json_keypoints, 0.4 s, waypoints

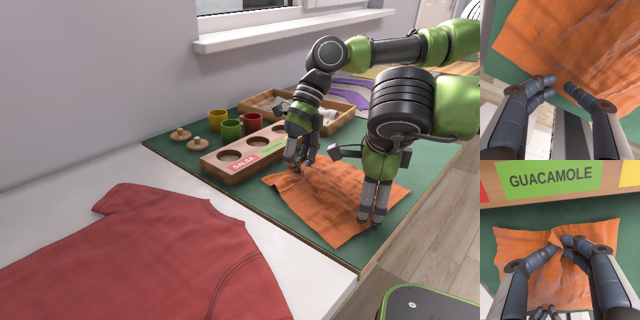R 496 74 806, -1 -2 -100, -30 -95 2, 3, tips 0 -12 144, 12 9 146, -12 8 146. L 332 180 807, 0 2 -100, 14 -99 -2, 11, tips 0 14 145, 12 -14 147, -12 -13 146. Base. Camera 322 671 1173, 42 -76 -50, -88 -47 -3
{"right": {"points": [498.1, 76.1, 926.2, 499.9, 85.1, 806.0, 493.0, 63.1, 806.5], "thumb": [0.0, -11.7, 144.0], "index": [11.5, 9.1, 145.7], "middle": [-11.5, 8.0, 145.8]}, "left": {"points": [332.3, 178.1, 927.2, 334.6, 165.3, 806.9, 330.2, 195.7, 807.5], "thumb": [0.0, 14.2, 145.1], "index": [11.5, -13.7, 146.7], "middle": [-11.5, -13.4, 146.4]}, "base": [0.0, 0.0, 0.000]}

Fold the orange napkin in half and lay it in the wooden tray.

{"right": {"points": [493.6, 70.9, 926.1, 496.5, 80.5, 805.8, 488.8, 56.1, 806.4], "thumb": [0.0, -13.2, 144.7], "index": [11.5, 9.1, 145.6], "middle": [-11.5, 8.9, 146.5]}, "left": {"points": [340.2, 184.5, 926.0, 342.7, 170.7, 805.7, 338.0, 203.1, 806.3], "thumb": [0.0, 16.5, 146.2], "index": [11.5, -14.0, 146.8], "middle": [-11.5, -13.3, 146.3]}, "base": [0.1, -0.1, 0.000]}
